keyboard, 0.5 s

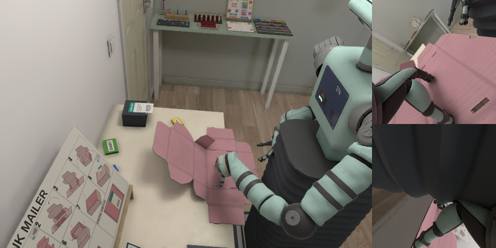R 384 883 881, -75 67 3, -10 -6 -99, 81, tips 13 -10 103, 18 87 105, 4 90 105. L 194 894 754, -7 100 2, 1 2 -100, 81, tips 13 9 103, 18 -89 104, 3 -91 105. Base. Camera 907, 4 64 77, 100 -6 0

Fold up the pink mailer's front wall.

R> a26 f51 L> x8 thumb 1 -1 1 middle 0 2 1
